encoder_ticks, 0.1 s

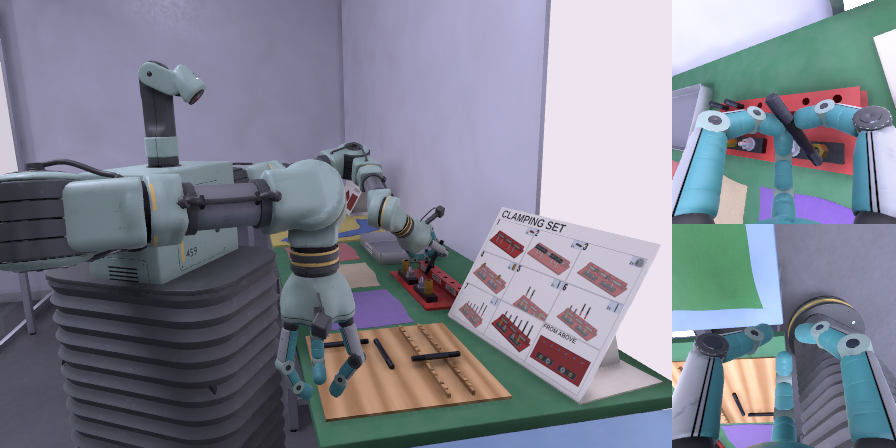R joints 110 53 -105 104 -112 106 20, 481 -301 160, 1 0 -100, -100 8 -1, 25, tips 0 -21 147, 18 11 147, -18 10 147. L joints 106 56 -123 120 87 -125 -107, 513 454 135, 43 70 -57, 81 -57 -9, 6, tips 0 18 132, 5 -5 131, -7 -5 131. Torso joints 302. Base. Camera 707 -835 486, -34 92 -20, 94 34 -3
3299,2654,851,3231,769,3257,2271,25,0,-21,147,18,11,147,-18,10,147,3259,2683,647,3419,3032,622,835,6,0,18,132,5,-5,131,-7,-5,131,302,0,0,2048

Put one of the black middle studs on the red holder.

3295,2654,851,3231,768,3254,2273,26,0,-21,147,19,10,147,-18,10,147,3220,2732,634,3420,2895,590,849,0,0,11,128,0,0,126,0,0,125,305,0,0,2048
